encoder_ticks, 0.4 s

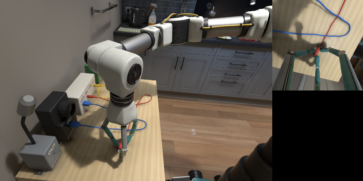R joints 81 14 -88 76 -101 87 71, 544 61 12, 0 -1 -100, -99 15 0, 23, tips 0 -17 199, 16 8 200, -16 9 200. Torso joints 364. Camera 481 338 445, 9 -81 -58, -99 -15 6
2967,2207,1048,2909,904,3041,2851,23,0,-17,199,16,8,200,-16,9,200,364

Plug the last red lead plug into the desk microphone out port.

2968,2237,1046,2938,907,3039,2799,22,0,-17,199,15,9,199,-15,9,200,364
